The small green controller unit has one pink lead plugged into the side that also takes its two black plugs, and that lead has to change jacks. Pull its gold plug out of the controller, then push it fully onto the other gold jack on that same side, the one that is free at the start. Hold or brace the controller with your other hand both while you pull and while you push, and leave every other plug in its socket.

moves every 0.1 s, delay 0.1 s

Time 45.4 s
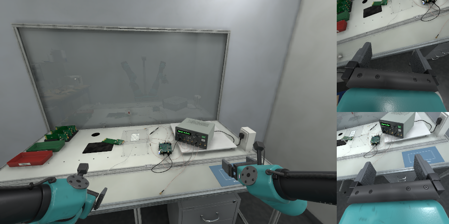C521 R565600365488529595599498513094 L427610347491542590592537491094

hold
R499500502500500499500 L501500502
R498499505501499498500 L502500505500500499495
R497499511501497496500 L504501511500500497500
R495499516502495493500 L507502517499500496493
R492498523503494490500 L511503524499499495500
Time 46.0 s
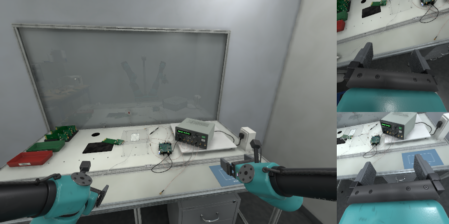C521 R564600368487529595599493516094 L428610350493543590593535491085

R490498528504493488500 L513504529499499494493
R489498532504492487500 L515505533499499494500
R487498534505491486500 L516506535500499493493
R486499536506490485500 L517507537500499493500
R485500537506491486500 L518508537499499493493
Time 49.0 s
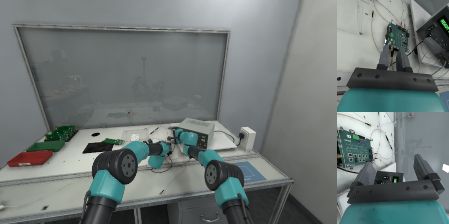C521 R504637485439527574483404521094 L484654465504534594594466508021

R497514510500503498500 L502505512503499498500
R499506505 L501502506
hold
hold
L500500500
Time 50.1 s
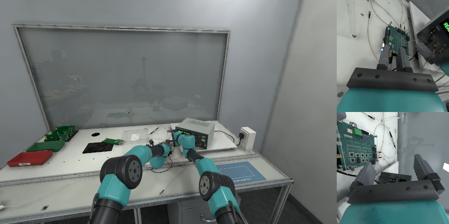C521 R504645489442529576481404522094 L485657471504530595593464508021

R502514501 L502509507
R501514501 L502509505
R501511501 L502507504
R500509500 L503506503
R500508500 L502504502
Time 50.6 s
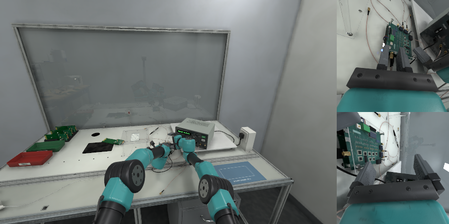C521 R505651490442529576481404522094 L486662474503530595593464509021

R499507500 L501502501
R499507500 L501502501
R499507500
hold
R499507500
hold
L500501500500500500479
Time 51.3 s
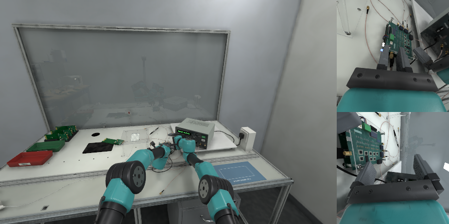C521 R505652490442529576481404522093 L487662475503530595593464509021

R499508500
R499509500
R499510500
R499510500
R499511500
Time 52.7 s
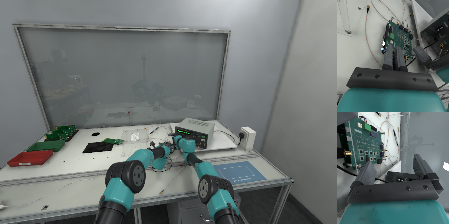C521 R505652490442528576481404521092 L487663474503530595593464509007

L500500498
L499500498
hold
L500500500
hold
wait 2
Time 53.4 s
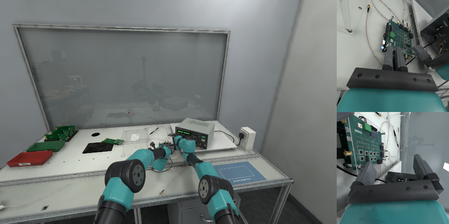C521 R505652490442528576481404521092 L487663473503530595593464509007

L501500500
L504500501
L507500502
L510501502
L512501503
L514501503
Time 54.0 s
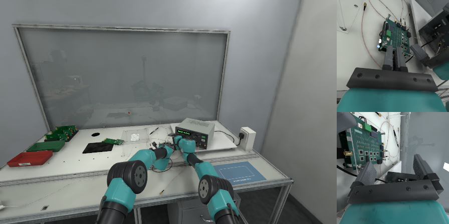C521 R505652490442528576481404521092 L490662473503530595593464509007

L514501503
L514500502
L512500502
L509500502
L506501501
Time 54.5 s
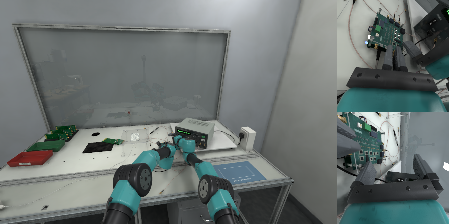C521 R505652490442528576481404521092 L497662474503530595593464509007

L504500501
hold
hold
L500501501
hold
hold
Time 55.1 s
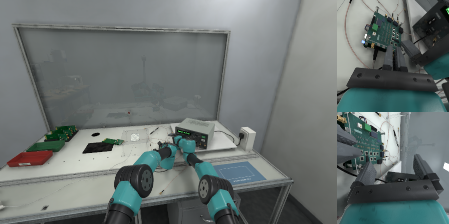C521 R505652490442528576481404521092 L499662474503530595593464509007

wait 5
L499501501
hold
L500500502
L500500502
L500501502
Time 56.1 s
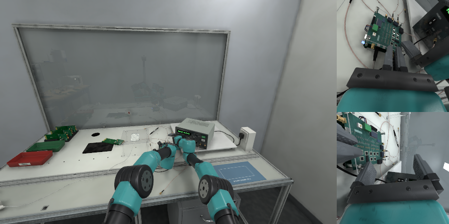C521 R505652490442528576481404521092 L499663475503530595593464509007

L500501502
L500500503
hold
L500501502
hold
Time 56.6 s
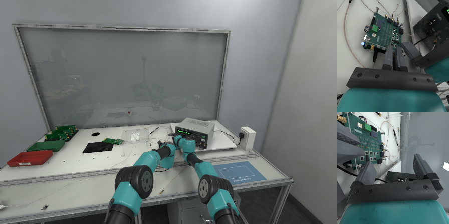C521 R505652490442528576481404521092 L499663476503530595593464509007

hold
hold
L500500501500500500514
R499510500 L500500501500500500512
R499506499
R500502498 L500501500
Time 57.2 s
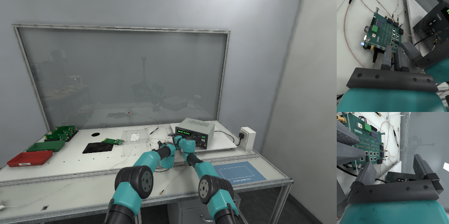C521 R505652490442528576481404521092 L499662476503530595593464509016

R501496497 L499498498
R503490495 L498494497
R506483493 L496489495
R507478490 L494484492500500500513
R509477487 L492479488
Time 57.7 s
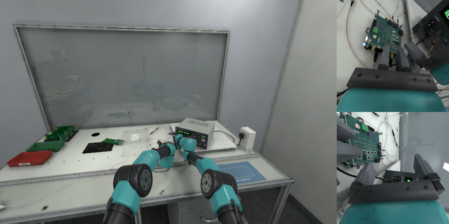C521 R506648488442529576481404522094 L498660474503530595593464509019

R511477485 L489477485500499500530
R514478482 L487476482
R515479480 L487476480500500500530
R515482480 L488477480
R513485482 L489481482500500500528
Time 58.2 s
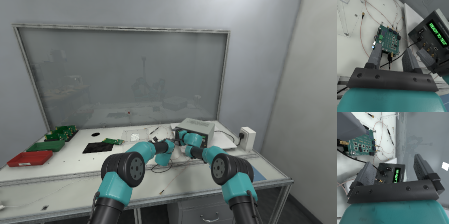C521 R513635479442529576481404522094 L491648466503530595593464509056

R510489487 L492486486
R508493491 L494490490499500500520
R505497494 L496494494
R503497496 L497496497
L499499499
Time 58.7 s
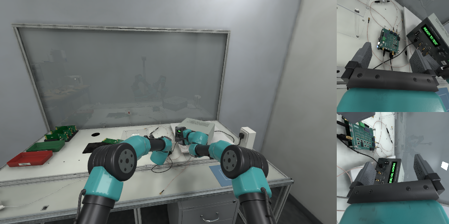C521 R518630472442529576481404522094 L487640459503531595593464509094

hold
hold
hold
hold
hold
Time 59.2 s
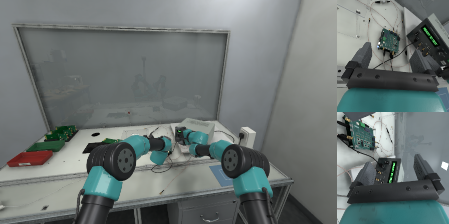C521 R518630472442529576481404522094 L487640459503531595593464509094

hold
hold
hold
hold
hold
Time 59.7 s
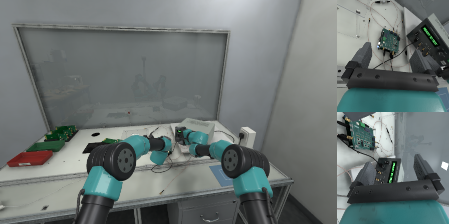C521 R518630472442529576481404522094 L487640459503531595593464509094

done
